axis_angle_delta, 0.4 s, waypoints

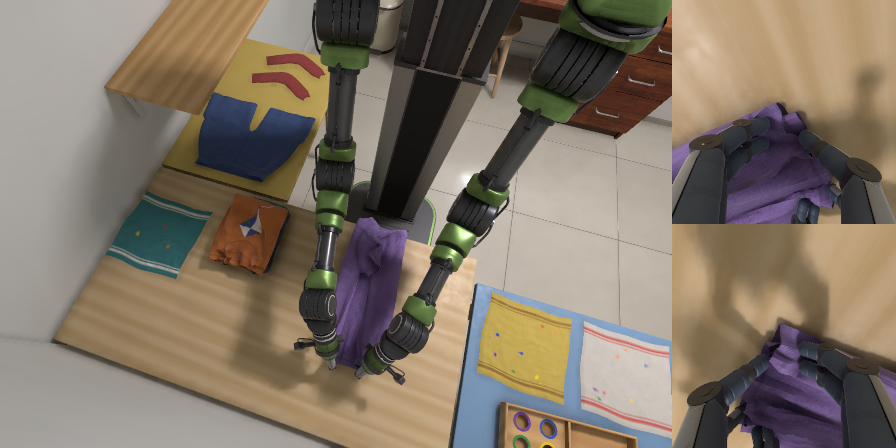R 665 -78 24, 7 7 -99, -86 -50 -10, 31, tips 0 -25 146, 12 24 146, -12 23 146. L 663 43 23, 7 -7 -99, 86 -50 10, 32, tips 0 25 146, 12 -24 146, -12 -23 147. Base. Camera 727 -52 1081, -39 -11 -91, -30 95 1

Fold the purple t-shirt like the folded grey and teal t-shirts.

right position: -0.1 0.2 -0.6; gripper: 3.1; thumb: 0.0 -0.1 0.0; index: 0.0 0.0 0.0; middle: 0.0 0.1 0.0
left position: 0.0 0.0 -0.6; gripper: 3.1; thumb: 0.0 0.0 -0.1; index: 0.0 -0.1 0.0; middle: 0.0 0.0 0.0
base: 0.0 -0.1 0.0
